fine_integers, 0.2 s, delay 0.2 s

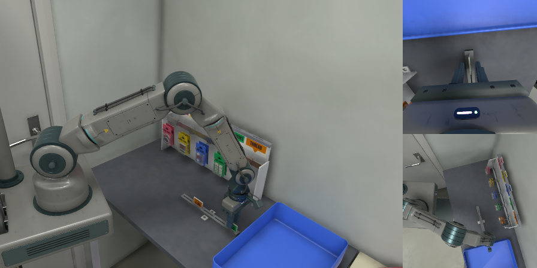R 583 -175 48, -1 0 -100, -95 -30 1, 26. Base. Camera -15 -847 906, 47 73 -50, 86 -50 8
58312,-17547,4848,25326,-18508,-98,2609,0,0,0

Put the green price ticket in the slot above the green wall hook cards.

58315,-17497,4297,25326,-18507,-85,646,-12,1,2
